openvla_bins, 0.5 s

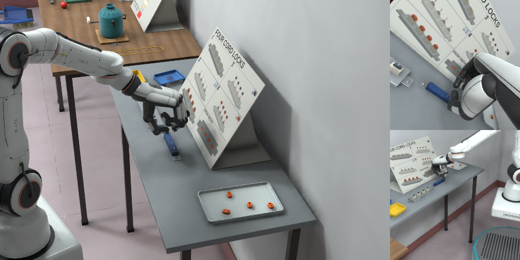R -71 10 1859, 21 90 39, 95 -28 12, 0, tips 24 52 154, 26 81 157, 9 61 105, -14 57 93, -31 56 85. Base. Camera 1077, 1 -84 -55

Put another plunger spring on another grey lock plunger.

131 144 129 128 124 125 0 128 128 128 128 128 128 128 128 128 128 128 128 128 128 128 128 128 128
